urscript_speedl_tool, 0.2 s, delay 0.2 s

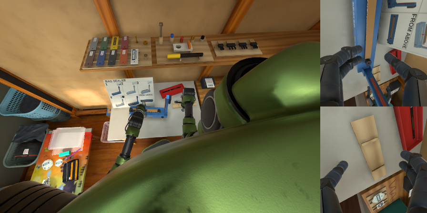R 206 884 423, 4 91 42, 4 -42 91, 102, tips 0 -60 145, 12 59 147, -12 58 147. L -124 804 331, 10 90 42, 3 -43 90, 42, tips 0 30 146, 12 -29 146, -12 -29 146. Base. Head -27 66. Camera 997, 0 91 41, 100 0 0

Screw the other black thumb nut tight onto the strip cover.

halt
